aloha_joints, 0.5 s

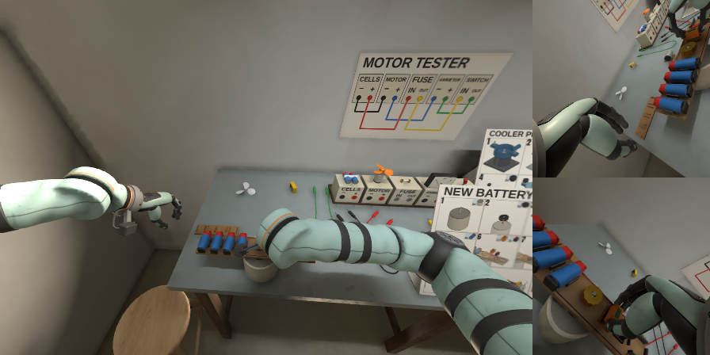R joints 68 26 -63 119 84 -139 142, 416 6 952, 1 0 -100, 100 -1 1, 22, tips 12 21 104, 17 55 105, 3 56 105. L joints 61 97 -61 129 86 -50 47, 435 288 991, 0 0 -100, -91 42 0, 21, tips 13 -23 104, 17 -56 106, 4 -56 105. Torso joints 259. Base. Camera 139 9 1397, 77 7 -64, 8 -100 -1
[1.060, 1.699, -1.073, 2.249, 1.494, -0.869, 0.821, 0.26, 0.013, -0.023, 0.104, 0.017, -0.056, 0.106, 0.004, -0.056, 0.105, 1.183, 0.448, -1.092, 2.083, 1.469, -2.424, 2.476, 0.27, 0.012, 0.021, 0.104, 0.017, 0.055, 0.105, 0.003, 0.056, 0.105, 0.259, 0.000, 0.000, 0.000]

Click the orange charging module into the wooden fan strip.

[1.060, 1.699, -1.073, 2.249, 1.494, -0.869, 0.821, 0.26, 0.013, -0.023, 0.104, 0.017, -0.056, 0.106, 0.004, -0.056, 0.105, 1.180, 0.446, -1.094, 2.082, 1.461, -2.420, 2.473, 0.08, 0.015, 0.040, 0.099, 0.018, 0.043, 0.102, 0.003, 0.049, 0.102, 0.259, 0.000, 0.000, 0.000]
